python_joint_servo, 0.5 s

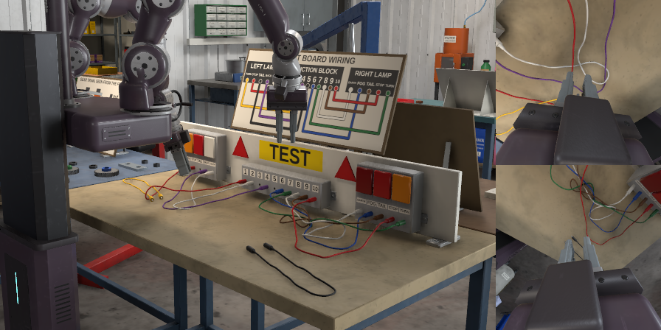R joints 40 16 18 116 17 29 -99, 332 -378 262, 10 10 -99, 70 -71 0, 21. L joints -14 18 65 93 -46 -15 11, 366 70 99, 20 -24 -95, -76 -65 0, 21. Torso joints 876. Base. Camera -802 -1442 530, 67 71 -21, 73 -69 0
right.servo_j([0.702, 0.285, 0.316, 2.030, 0.292, 0.514, -1.736])
right.gripper.move(0.021)
left.servo_j([-0.243, 0.306, 1.127, 1.623, -0.810, -0.256, 0.200])
left.gripper.move(0.021)
torso.move(0.876)
base.move(0.000, 0.000, 0.000)

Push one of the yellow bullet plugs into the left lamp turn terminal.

right.servo_j([0.701, 0.284, 0.316, 2.032, 0.292, 0.512, -1.735])
left.servo_j([0.102, 0.564, 0.816, 1.785, -1.682, -0.398, -0.044])
